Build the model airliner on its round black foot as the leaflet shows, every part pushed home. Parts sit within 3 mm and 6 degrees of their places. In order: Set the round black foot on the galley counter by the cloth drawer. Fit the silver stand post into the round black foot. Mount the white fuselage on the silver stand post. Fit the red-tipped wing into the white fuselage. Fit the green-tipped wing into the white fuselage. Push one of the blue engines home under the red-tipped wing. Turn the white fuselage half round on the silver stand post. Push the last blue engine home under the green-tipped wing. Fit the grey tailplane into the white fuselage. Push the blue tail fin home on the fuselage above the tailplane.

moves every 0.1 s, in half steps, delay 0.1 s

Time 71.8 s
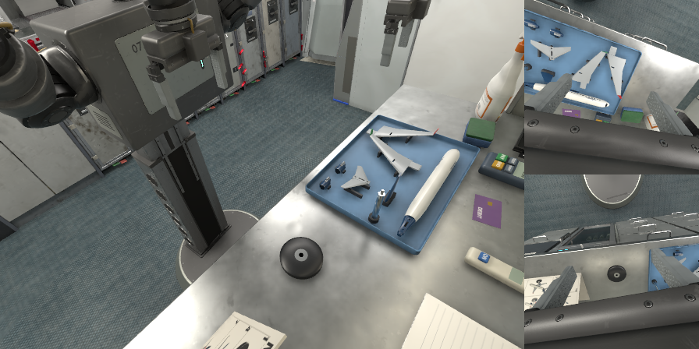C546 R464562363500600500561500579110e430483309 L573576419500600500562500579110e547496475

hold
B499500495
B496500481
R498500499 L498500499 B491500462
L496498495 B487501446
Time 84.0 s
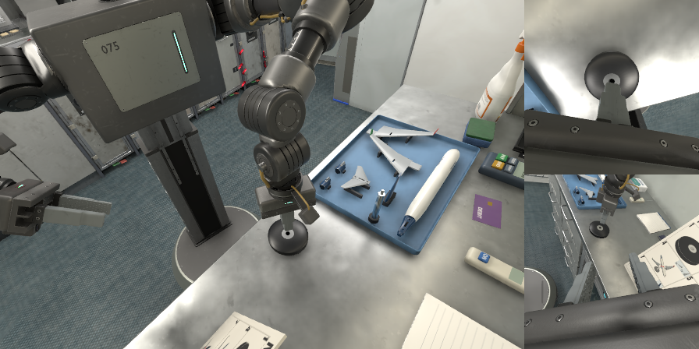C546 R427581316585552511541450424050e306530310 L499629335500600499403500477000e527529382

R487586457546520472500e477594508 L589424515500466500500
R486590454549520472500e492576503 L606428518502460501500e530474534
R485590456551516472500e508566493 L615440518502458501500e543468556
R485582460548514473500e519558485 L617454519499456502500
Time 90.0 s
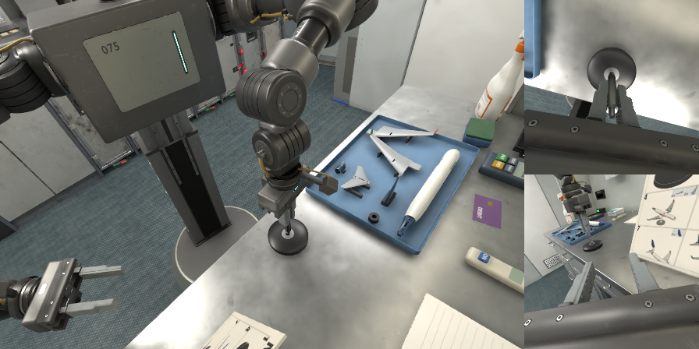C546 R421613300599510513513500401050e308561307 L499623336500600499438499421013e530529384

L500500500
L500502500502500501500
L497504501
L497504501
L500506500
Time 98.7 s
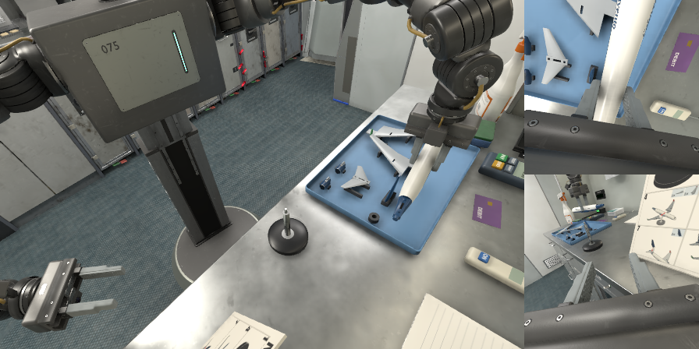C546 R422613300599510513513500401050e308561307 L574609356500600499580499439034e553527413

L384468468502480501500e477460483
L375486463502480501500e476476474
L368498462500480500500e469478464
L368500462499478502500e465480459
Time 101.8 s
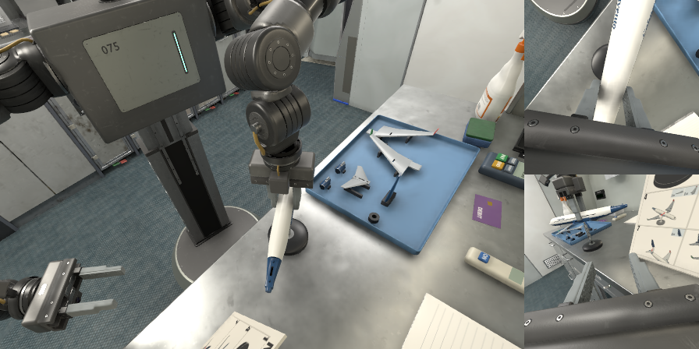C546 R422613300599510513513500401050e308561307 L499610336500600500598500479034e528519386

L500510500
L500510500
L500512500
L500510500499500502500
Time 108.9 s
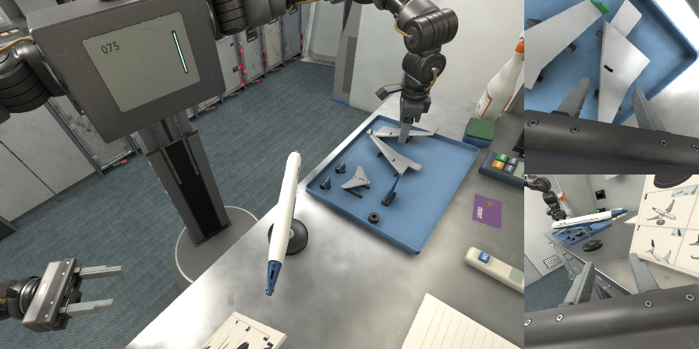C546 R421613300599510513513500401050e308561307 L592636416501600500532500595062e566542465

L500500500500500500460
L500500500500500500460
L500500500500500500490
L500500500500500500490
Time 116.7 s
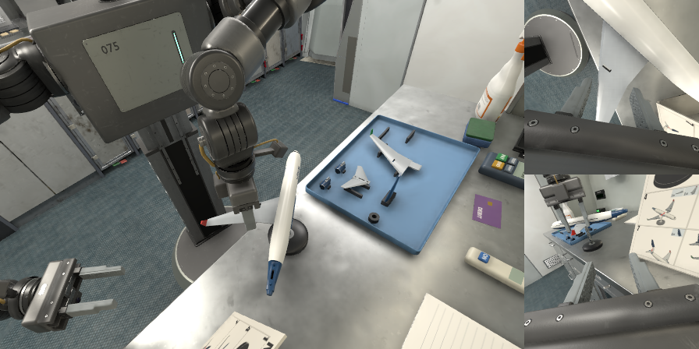C546 R421613300599510513513500401050e308561307 L479614334499600500523500403056e515518378

L509446509500496500500
L535446523500484500506
L571466545500464500500
L602488563500448500500e588490569
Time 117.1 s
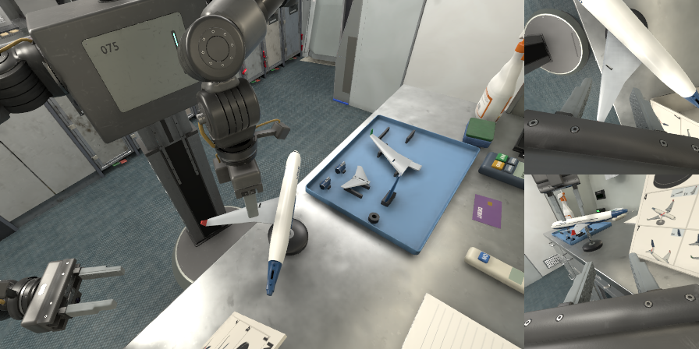C546 R421613300599510513513500401050e308561307 L482604336499600499530500405062e517512382

L618498572502442501500
L620500572502442501500
L617500573502442501500
L615500574501440498500e579506594
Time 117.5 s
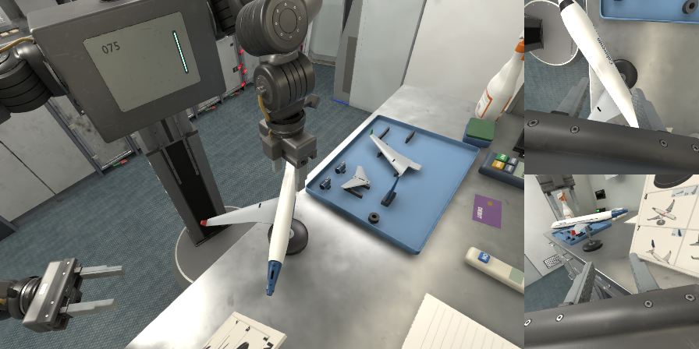C546 R422613300599510513513500401050e308561307 L504603350499600499563500422062e535511396

L616500572501440498500e568506595
L616506572501442498500e562510596
L614514571500442500500e557520593
L612524570500444500500e552526591
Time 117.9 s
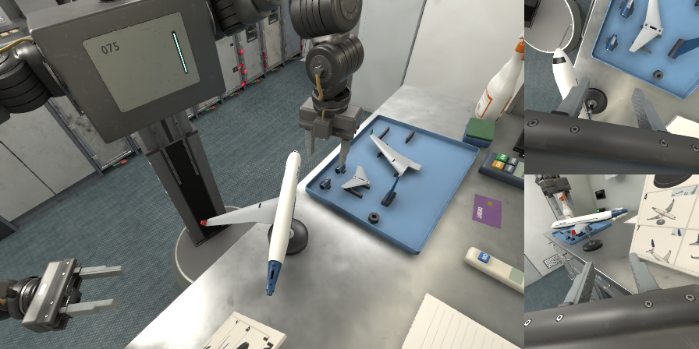C546 R421613300599510513513500401050e308561307 L526604363499600499588500452062e549513414

L613536569503444499500
L609546567503444499500
L608550566501444498500
L607552568501446498500
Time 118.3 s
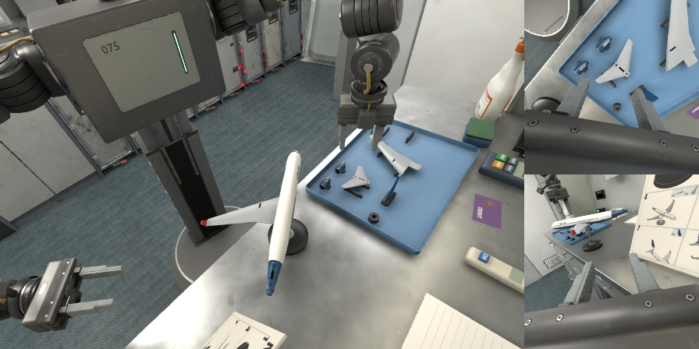C546 R421613300599510512513500401050e308561307 L547611376499600500599501488062e558520431

L607552568498446499500e524540569
L601550565500448500500
L590544557501454498500
L571536545501464498500
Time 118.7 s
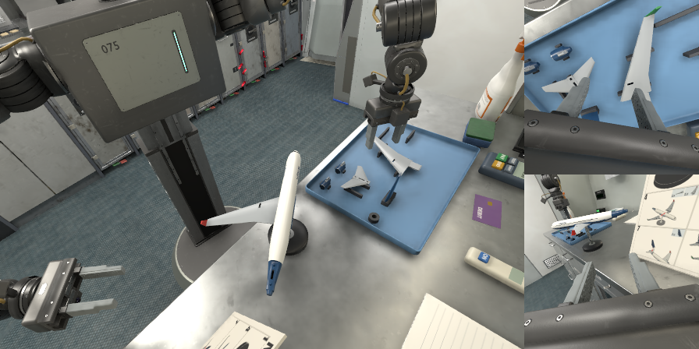C546 R422613300599510513513500401050e308561307 L567621389499600500597501523062e563528444

L548524530499476497500
L526512516498486499500
L511504506
hold
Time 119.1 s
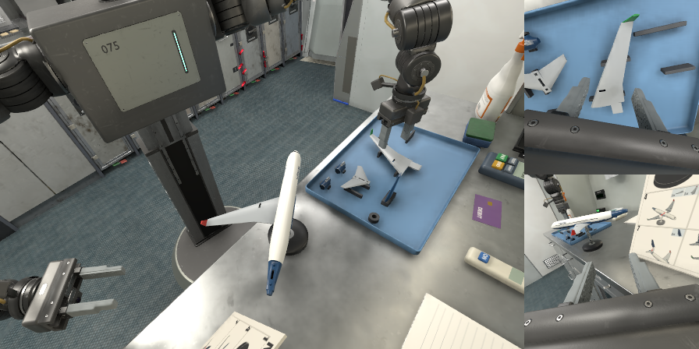C546 R422613300599510513513500401050e308561307 L576625394500600499593500538062e565532450

hold
L500500500
hold
hold
L498512499
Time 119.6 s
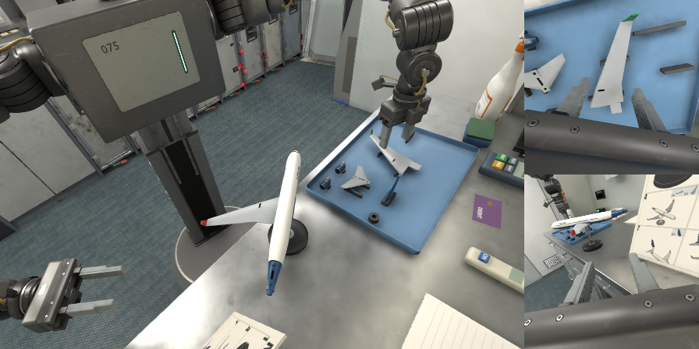C546 R422613300599510513513500401050e308561307 L576625394500600499593500538062e565533450

L498524499
L498540499
L498546499
L498546499
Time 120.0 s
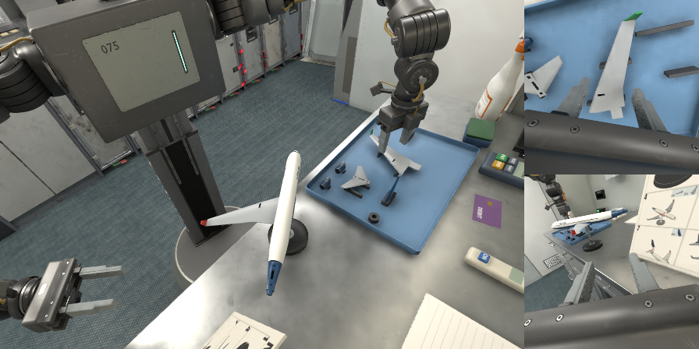C546 R421613300599510512513500401050e308561307 L576631394500600500593500538062e565535449

L500534500e503530495
L500518500
L499508502
hold
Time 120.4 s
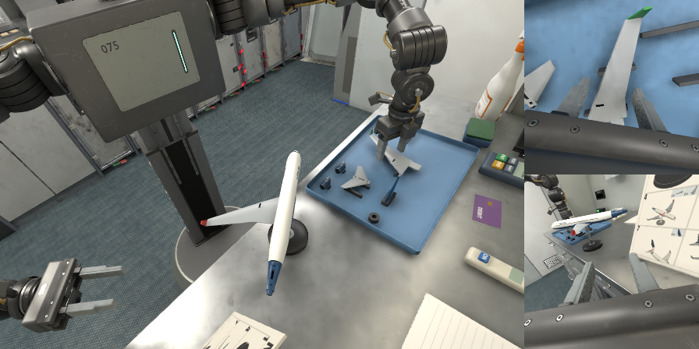C546 R422613300599510512513500401050e308561307 L576636394500600500593500538062e566540448

hold
L500498500500500500460
L500498500500500500460
L500498500500500500460
L500500500500500500460
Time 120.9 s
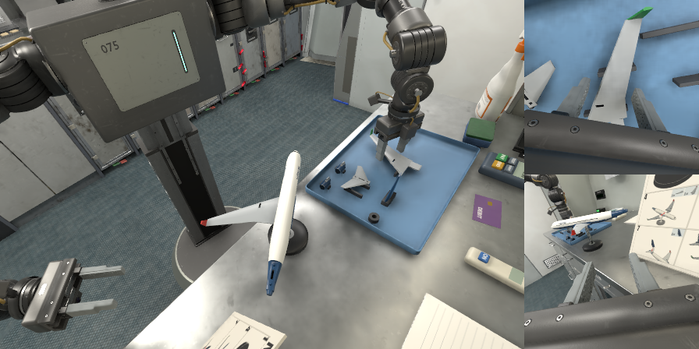C546 R422613300599510513513500401050e308561307 L576636394500600500593500538055e566540448

L500500500500500500460
L500500500500500500490
L500500500500500500490
L500500500500500500490
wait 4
L500488500
L498474499500502500500
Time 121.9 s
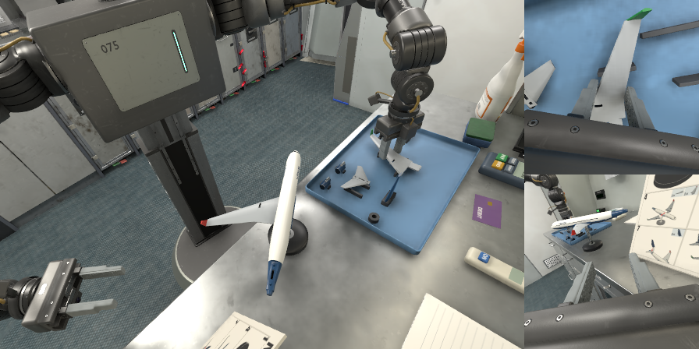C546 R422613300599510512513500401050e308561307 L576636394500600500593500538040e566540448

L494448490500512500500
L484428478500526500500
L471406456500550500500
L458400439500568500500e482436452
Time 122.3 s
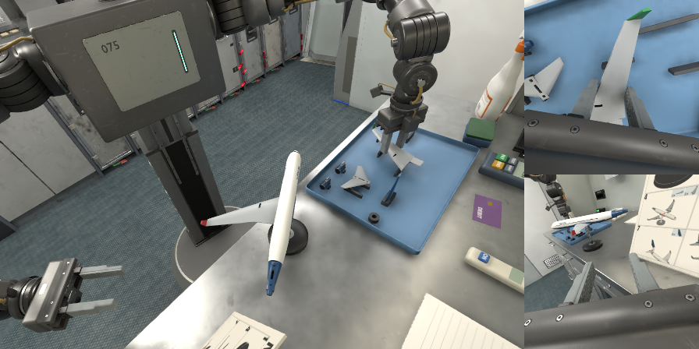C546 R422613300599510513513500401050e308561307 L575628392500600499595500531040e565536449

L451410426502580501500e475432435
L447426420502586501500
L444452414500592500500
L440476412500594500500
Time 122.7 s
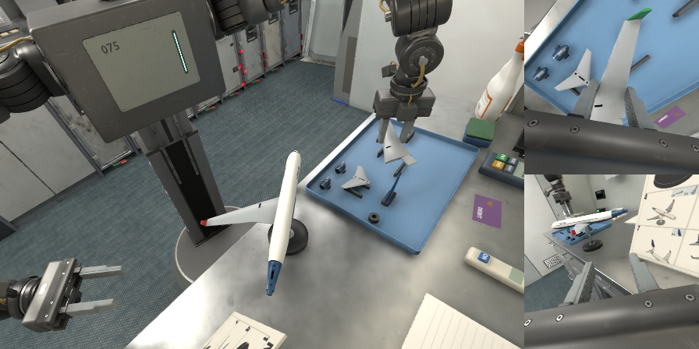C546 R421613300599510512513500401050e308561307 L566611379500600500598500481040e561524438

L438492408498596499500
L437498406498596499500e456478407
L437500406498596499500
L436498403500598500500
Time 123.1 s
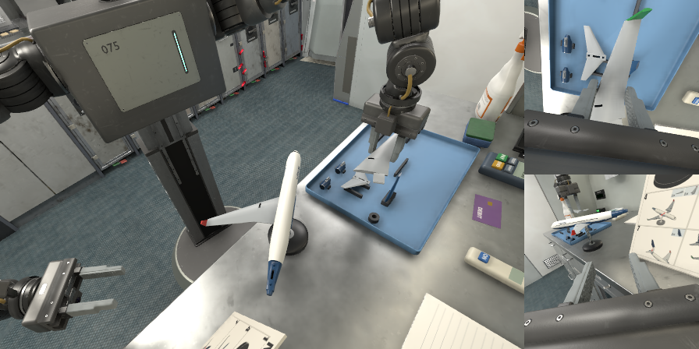C546 R422613300599510512513500401050e308561307 L555608362500600500569500427040e555519421

L435498405500598500500
L435500405500598500500
L437500406498598499500
L439500406498596499500
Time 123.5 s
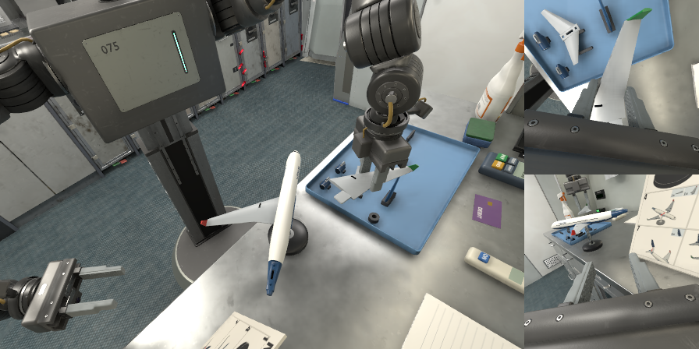C546 R421613300599510512513500401050e308561307 L542608344500600500510500401040e543517402

L439500409498594499500
L441504419498584499500e431518430
L454516451498556499500e463530455
L466528482
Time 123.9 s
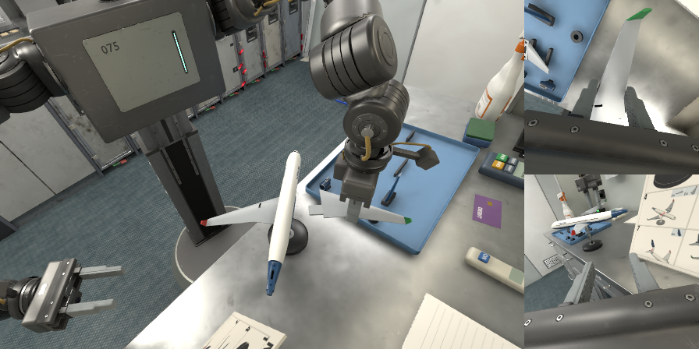C546 R421613300599510512513500401050e308561307 L531608326500600500451500413040e528518387

L480532503
L486526506
L491514504
hold
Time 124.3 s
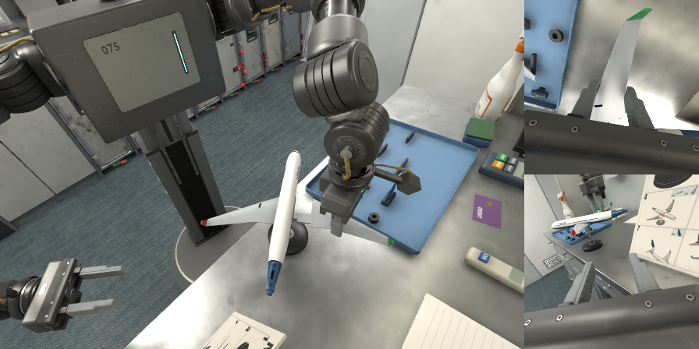C546 R422613300599511512513500401050e308561307 L525613324500600499442499419040e527523384

hold
hold
hold
L499500502501500503500
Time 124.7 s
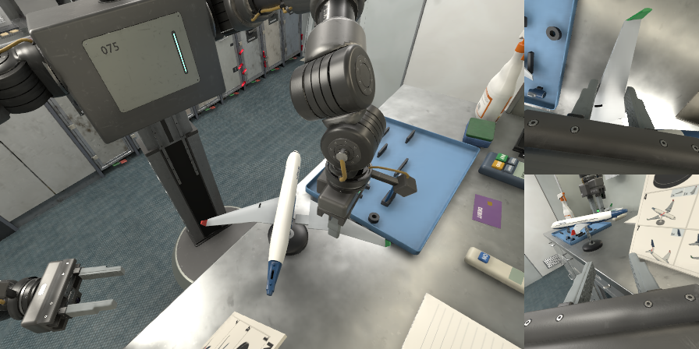C546 R421613300599510512513500401050e308561307 L524614324500600499442499419040e528523384

hold
L496500500
L496498500
L495498502
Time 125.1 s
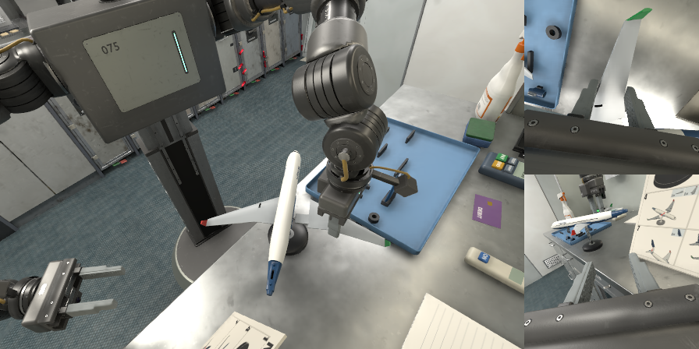C546 R422613300599510512513500401050e308561307 L524614324499600500442499419040e528523384

L494498503
L492500503
L490500502
hold
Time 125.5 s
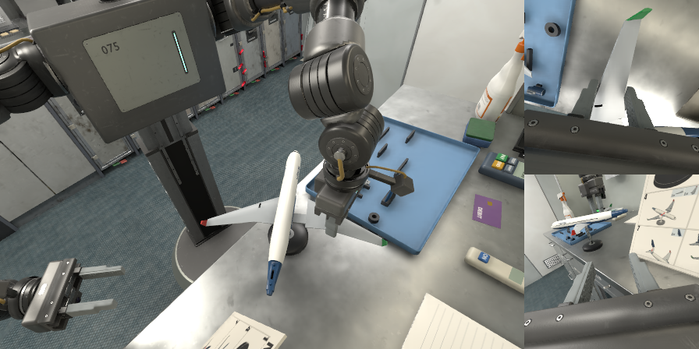C546 R422613300599510513513500401050e308561307 L523614325499600500442499419040e528523384

hold
hold
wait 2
L492500503
L484500505
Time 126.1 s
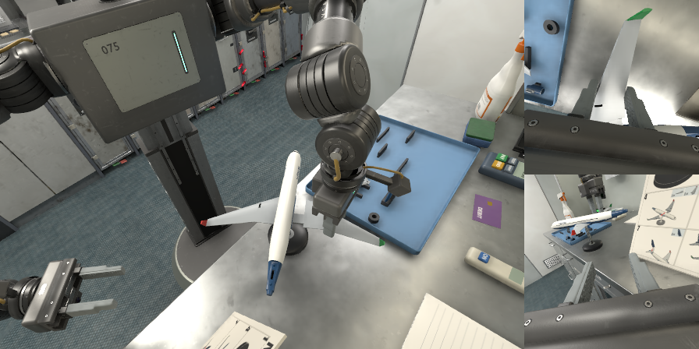C546 R422613300599510513513500401050e308561307 L522614325499600500442499419040e527523384

L477500506
L478498504
L480500503
L485500503
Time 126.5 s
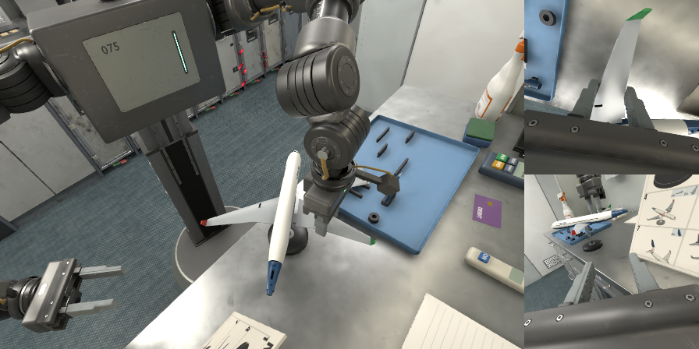C546 R421613300599510513513500401050e308561307 L518614326499600500442499419040e527523384

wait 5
L497500501
hold
hold
L497500501500500500516
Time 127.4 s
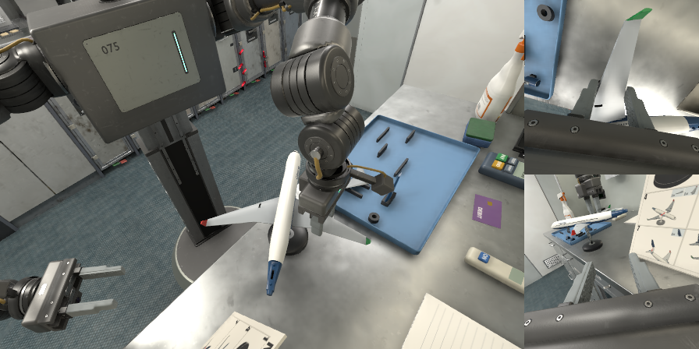C546 R422613300599510513513500401050e308561307 L517614326499600500442499419040e527522384

hold
hold
hold
hold
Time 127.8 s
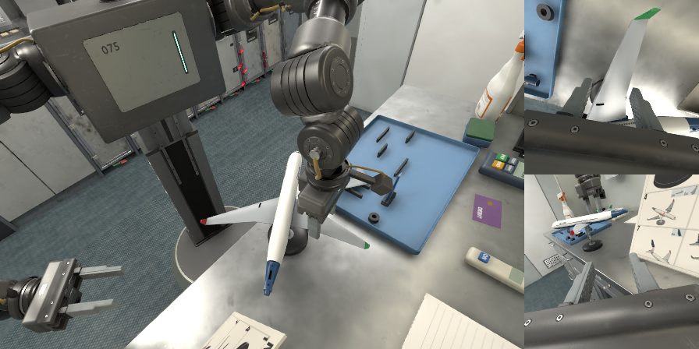C546 R422613300599510513513500401050e308561307 L516614326499600500442499419056e527522384

hold
R504500505501502498503 L502496501
R513502514 L502488501
R528504533500504496500 L500474500
R547508552498508495500e523536490 L500458500
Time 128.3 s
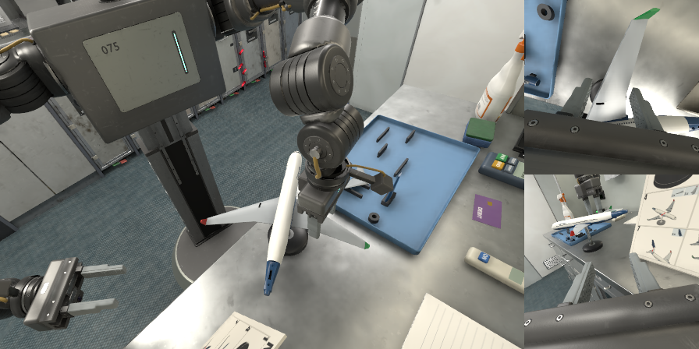C546 R422613301599510512512500401053e308562307 L516613326499600500442499419056e527522384

R564512572499512493500e541552483 L503452511500492500500
R576514588500514491500e561570478 L508456527502478501500
R585514597500516491500e582588478 L514470550501458503468
R589514601498516490500e595608487 L521486572503442504500
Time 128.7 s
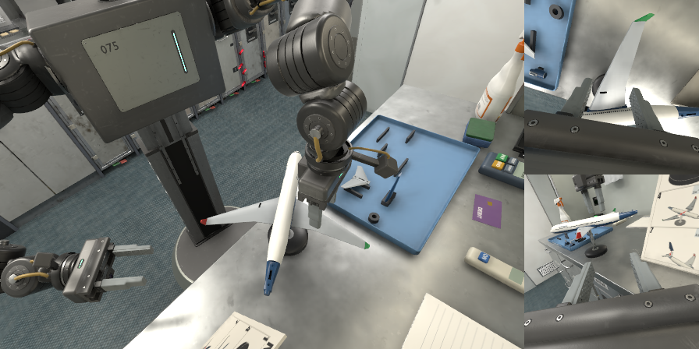C546 R433615313600505505505499400053e316571303 L517605328499600500446499416056e528517387

R591514602498516490500e606622500 L525498586503430504500
R588514603499516488500e614634520 L524504587503426504500e563498569
R585516601501516489500e616640541 L520512585503426504500e555496567
R585516601501516489500e618642564 L519522585504428505500e551506566
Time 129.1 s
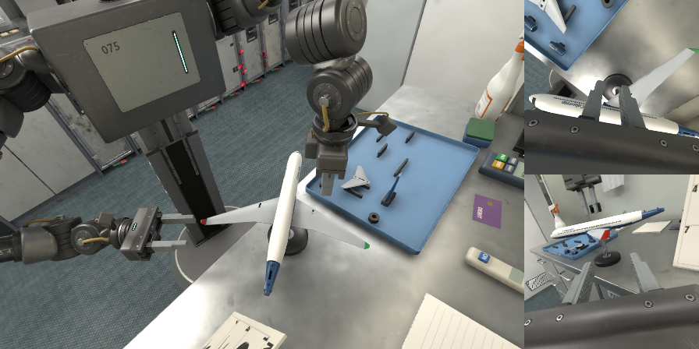C546 R448618329600499496496499400053e335593303 L520604340497600500480499402024e540516399

R585516597500516491500e614634583 L518536582506430506500
R586514595498516490500e613622598 L521552577505432503500
R584510576500514491500e604592591 L522562575505434503500
R581504547500510496500e591554564 L519566571505438503500
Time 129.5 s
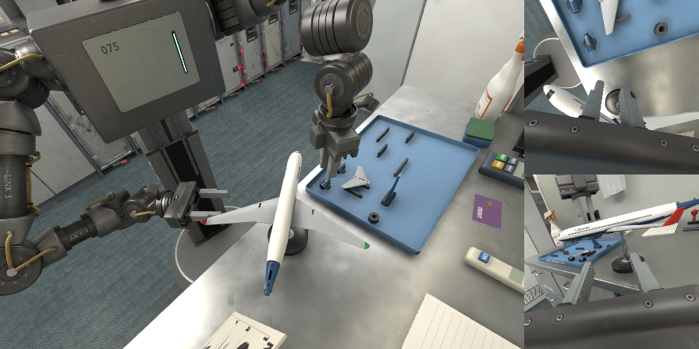C546 R466621350598492484484500401053e357618317 L524610358495600500532502405024e550520411

R576498515 L515560562505444503500
R573494495 L510552550505454503500
R563494488 L508538536504466502500
R548494487500500500500 L506526523502476501500
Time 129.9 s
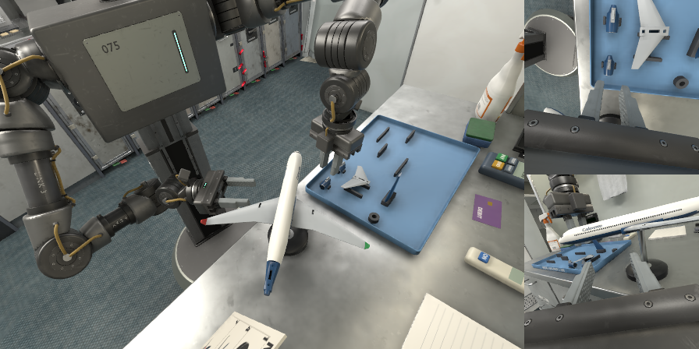C546 R482621356597490480480500402053e373625325 L528622370492600501565506424024e557529420

R528496494 L504514514
R511498497 L501504507500494500500
L499500502
hold
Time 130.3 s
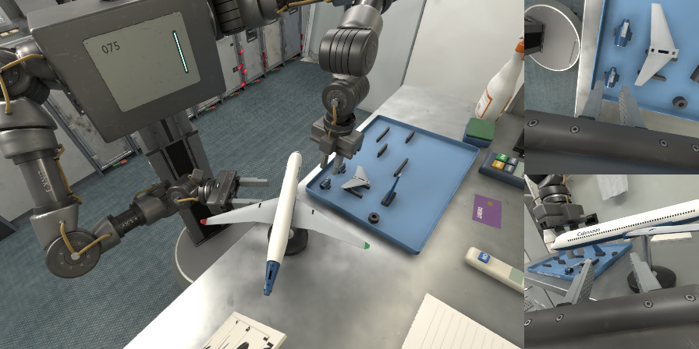C546 R489620355597490480480500402053e378624325 L529625374492600501573507432024e559532423

hold
hold
hold
R499500502
R497500501
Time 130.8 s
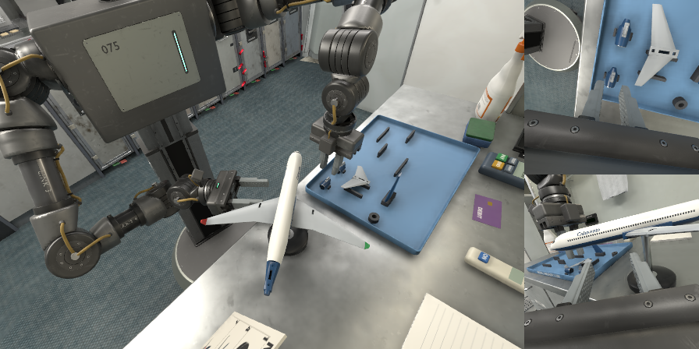C546 R488620355597490480480500402053e378624325 L529625373492600501573507432024e559532423

hold
hold
R499500502
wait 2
L497510501
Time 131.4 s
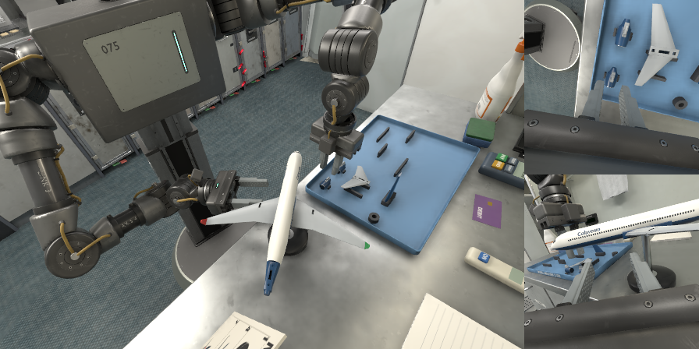C546 R488620355597490480480500402053e378624325 L529625373492600501573507432024e559532423

L497522501
L497536501500502500500
L500542500
L499540502
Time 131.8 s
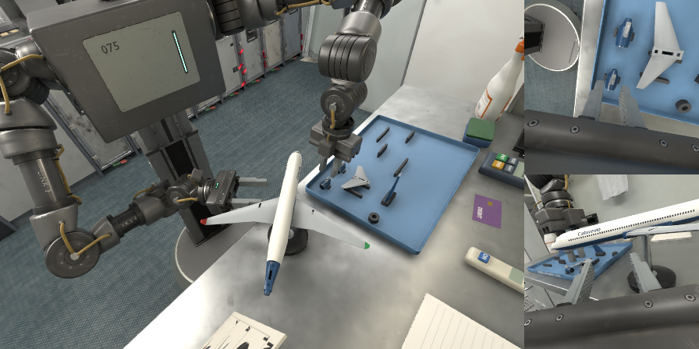C546 R488620355597490480480500402053e378624325 L528629373492600501573507432024e559534422

L499530502
L499516502
L500506500
hold
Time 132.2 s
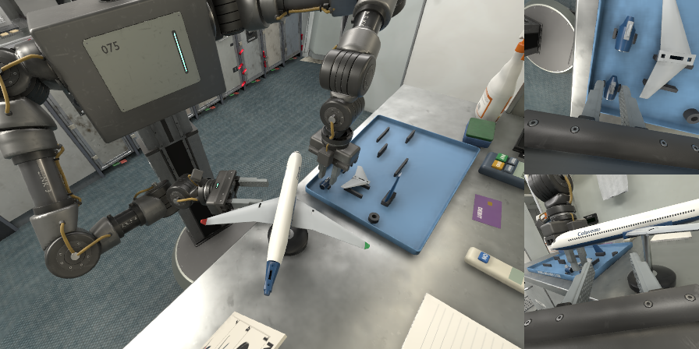C546 R488620355597490480480500402053e378624325 L528635374492600501572507431024e559539421

hold
L500500500500500500476
hold
hold
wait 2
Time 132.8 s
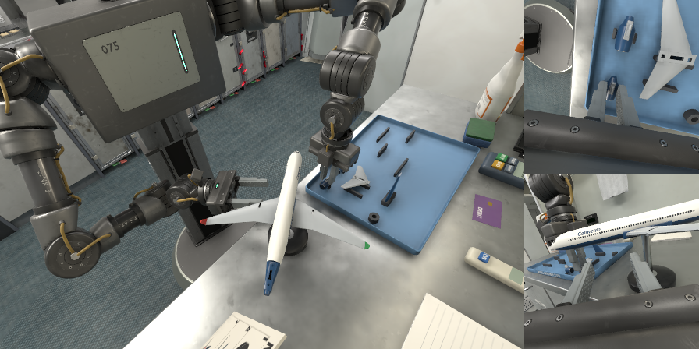C546 R488620355597490480480500402053e378624325 L528635374492600501572507431008e559539421

hold
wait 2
L500488500
L500470500500502500500
L495440497499514502500e494456503
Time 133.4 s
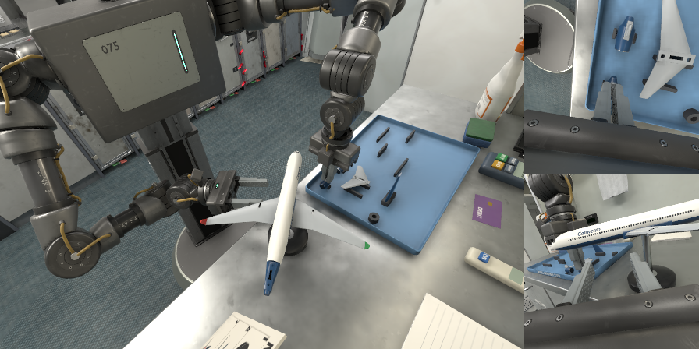C546 R488620355597490480480500402053e378624325 L528634374492600501572507431005e559539421

L486414493497530501500e489434503
L474388489496556500500
L467376485495574497500
L460378481495586497500
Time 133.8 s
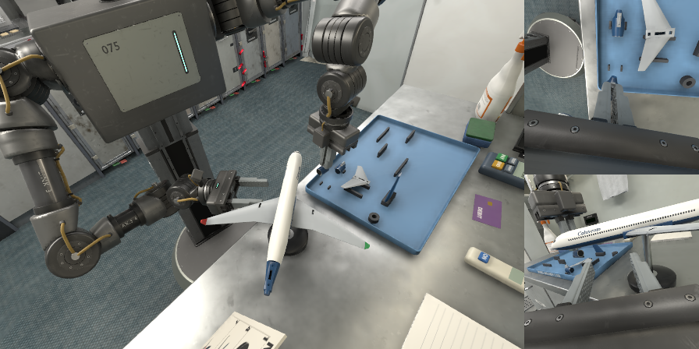C546 R488620355597490480480500402053e378624325 L525617372492600501553505415005e558528422

L457394479495590497500
L451426477494594499500e462440473
L446456474494598499500e462454464
L440482473496600500500e462472453
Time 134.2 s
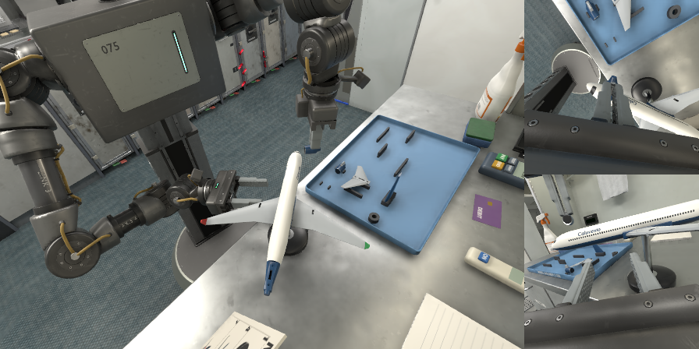C546 R488620355597489480480500402053e378624325 L517599368494600501495500400005e551513419

L438494472495600497500e461480450
L436500471495602497500e460484447
L439500470495600497500e457484448
L439504470496600498500e456488447
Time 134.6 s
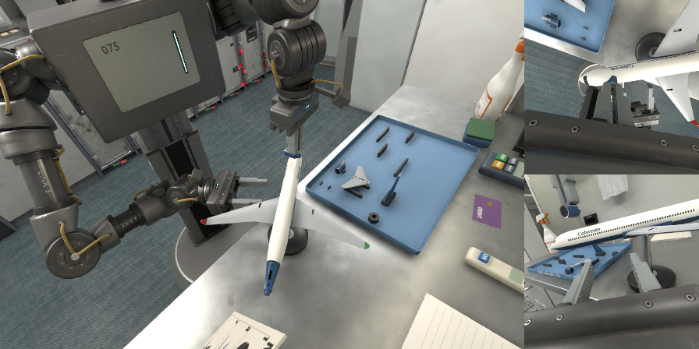C546 R488620355597490480480500402053e378624325 L505597363497600501434498425005e544508410

L439510470496600498500e456494447
L440526473496600498500e455504444
L442542472496598498500e456514443
L451554477498588499500
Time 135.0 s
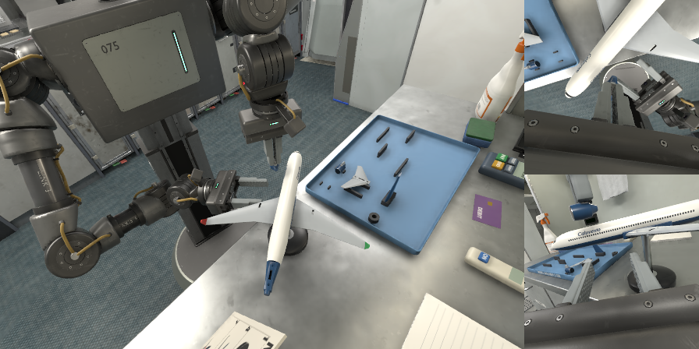C546 R488620355597490480480500402053e378624325 L493600357498600500402499481005e535507400

L463558480498568499500
L478558491500540500500
L490554497
L499544502
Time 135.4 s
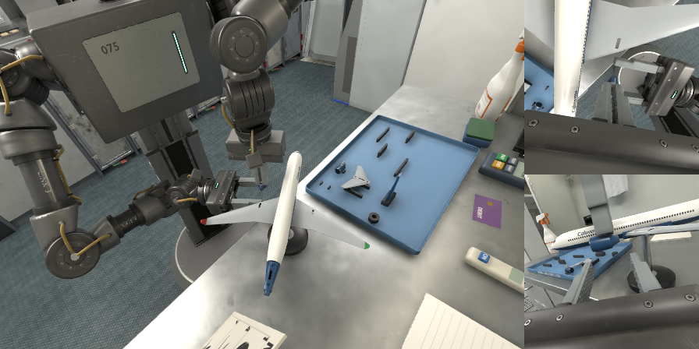C546 R488620355597490480480500402053e378624325 L487612354499600501402499521005e529513390

L502534501498500499500
L500518500
hold
hold
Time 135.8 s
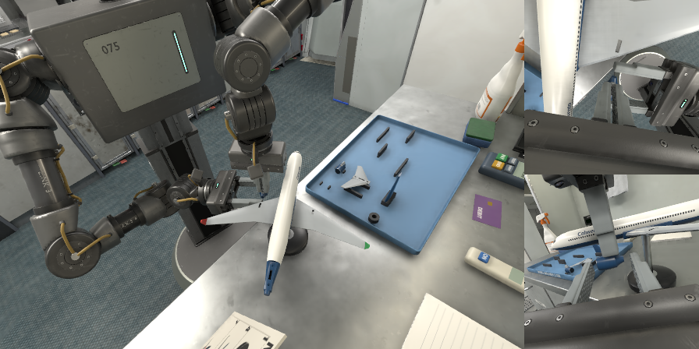C546 R488620355597490480480500402053e378624325 L487617354499600500402499522005e529518388

hold
R504498500500502500500
R504496500500504500460
R504498500500504500460 L500500500
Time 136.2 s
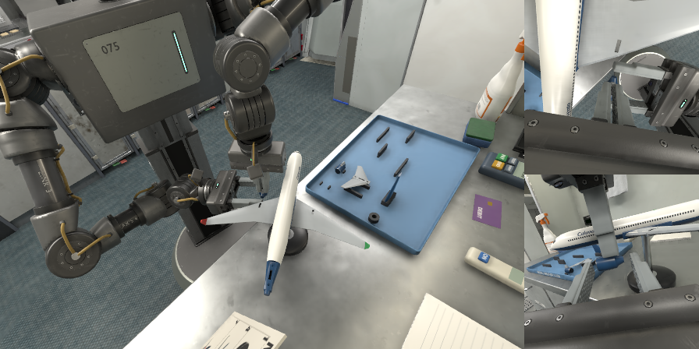C546 R488620355597490479479500402053e378624325 L487617354500600500402500522005e529518388

R502500501500502500460
R500500500500500500460
R500500500500500500465
hold
hold
